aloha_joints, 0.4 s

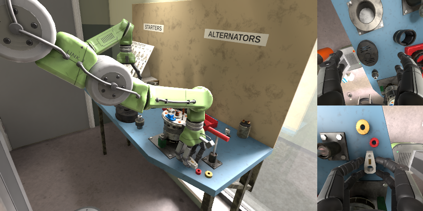R joints 5 -6 45 38 153 91 -33, 488 -233 16, 0 0 -100, -100 -1 0, 25, tips 18 -21 147, 18 20 146, -18 21 146, -18 -21 146. L joints 10 -6 41 78 120 148 -91, 478 269 195, 0 -1 -100, 94 -34 0, 126, tips 18 73 147, 18 -74 147, -18 -74 147, -18 74 147. Torso joints 841. Base. Camera 64 -592 500, 54 73 -43, 82 -58 4
[0.182, -0.108, 0.718, 1.356, 2.097, 2.586, -1.581, 1.00, 0.018, 0.073, 0.147, 0.018, -0.074, 0.147, -0.018, -0.074, 0.147, -0.018, 0.074, 0.147, 0.084, -0.102, 0.786, 0.660, 2.664, 1.597, -0.571, 0.20, 0.018, -0.021, 0.147, 0.018, 0.020, 0.146, -0.018, 0.021, 0.146, -0.018, -0.021, 0.146, 0.841, 0.000, 0.000, 0.000]

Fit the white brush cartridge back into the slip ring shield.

[0.182, -0.107, 0.717, 1.356, 2.097, 2.585, -1.581, 1.00, 0.018, 0.074, 0.147, 0.018, -0.074, 0.147, -0.018, -0.073, 0.147, -0.018, 0.074, 0.147, 0.084, -0.102, 0.786, 0.659, 2.664, 1.597, -0.571, 0.04, 0.018, -0.015, 0.146, 0.018, 0.015, 0.146, -0.018, 0.016, 0.146, -0.018, -0.015, 0.146, 0.841, 0.000, 0.000, 0.000]
